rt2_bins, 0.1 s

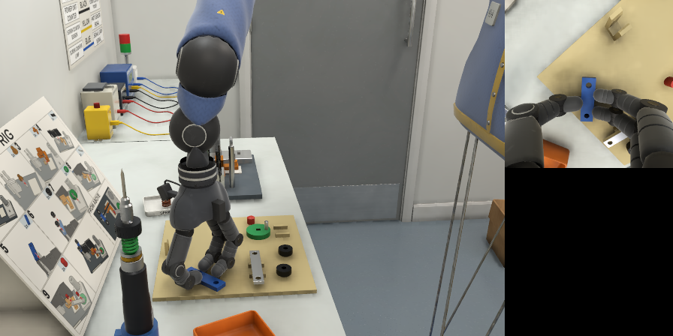R 706 237 16, -1 0 -100, -62 -79 0, 15, tips 0 -21 159, 15 16 160, -15 16 160. Camera 622 989 520, 0 -93 -38, -100 0 -1

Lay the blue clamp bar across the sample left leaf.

0 128 119 137 128 128 131 255 128 129 128 128 127 127 128 128 128
